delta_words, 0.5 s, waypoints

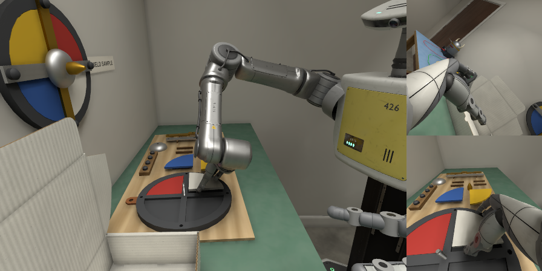R -16 408 681, -54 82 18, 33 1 94, 60, tips 10 -1 133, 16 104 135, 6 47 79, -11 44 69. L 157 203 203, -94 -2 33, 33 9 94, 104, tips 9 10 133, 25 -112 135, 6 -113 135, -11 -113 131. Base. Camera 452, -1 34 94, 100 4 0

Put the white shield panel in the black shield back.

R right 0 tipaway 0 open 17t498488499i500509499m500500501r500500502 L right 0 tipaway 0 B500500500
